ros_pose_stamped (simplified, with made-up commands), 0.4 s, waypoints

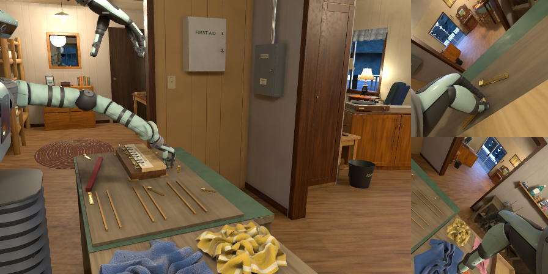R 379 -413 520, 0 0 -100, 100 0 0, 81, tips 13 -10 103, 18 89 104, 3 90 105. L 691 226 26, 0 0 -100, -98 -18 0, 2, tips 13 -30 105, 13 -51 107, 5 -37 62. Base. Camera 258 -1178 506, 39 89 -23, 92 -40 1
right_pose: {position: {x: 0.3790, y: -0.4128, z: 0.5205}, orientation: {x: -0.708, y: -0.707, z: 0.000, w: 0.002}}
right_gripper: {position: 0.0806}
right_thumb: {thumb_x: 0.0126, thumb_y: -0.0103, thumb_z: 0.1033}
right_index: {index_x: 0.0178, index_y: 0.0890, index_z: 0.1043}
right_middle: {middle_x: 0.0034, middle_y: 0.0896, middle_z: 0.1053}
left_pose: {position: {x: 0.6905, y: 0.2262, z: 0.0256}, orientation: {x: -0.768, y: 0.640, z: 0.000, w: 0.001}}
left_gripper: {position: 0.0019}
left_thumb: {thumb_x: 0.0131, thumb_y: -0.0295, thumb_z: 0.1052}
left_index: {index_x: 0.0129, index_y: -0.0512, index_z: 0.1072}
left_middle: {middle_x: 0.0054, middle_y: -0.0368, middle_z: 0.0622}
base: {forward: 0.0000, left: 0.0000, turn_left: 0.000}

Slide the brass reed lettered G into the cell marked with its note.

right_pose: {position: {x: 0.3796, y: -0.4127, z: 0.5204}, orientation: {x: -0.708, y: -0.707, z: 0.000, w: 0.002}}
left_pose: {position: {x: 0.6893, y: 0.2264, z: 0.0435}, orientation: {x: -0.768, y: 0.641, z: 0.001, w: 0.000}}
left_gripper: {position: 0.0000}
left_thumb: {thumb_x: 0.0131, thumb_y: -0.0365, thumb_z: 0.1022}
left_index: {index_x: 0.0139, index_y: -0.0417, index_z: 0.1037}
left_middle: {middle_x: 0.0054, middle_y: -0.0368, middle_z: 0.0592}
base: {forward: 0.0000, left: 0.0002, turn_left: 0.000}
